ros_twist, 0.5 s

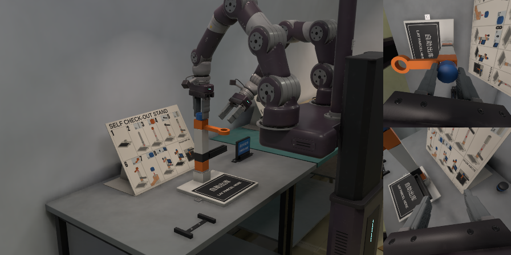R 475 -111 226, 30 68 -67, 92 -40 0, 67. L 431 114 291, 0 0 -100, 98 -20 0, 39. Base. Camera -547 1308 676, 63 -73 -27, -76 -65 -1

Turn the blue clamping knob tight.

right_twist: {linear: {x: 0.000, y: 0.000, z: 0.000}, angular: {x: 0.00, y: 0.00, z: 0.00}}
right_gripper: {position: 0.067}
left_twist: {linear: {x: 0.000, y: -0.001, z: -0.001}, angular: {x: 0.00, y: 0.01, z: -2.04}}
left_gripper: {position: 0.031}
cmd_vel: {linear: {x: 0.000, y: 0.000}, angular: {z: 0.000}}
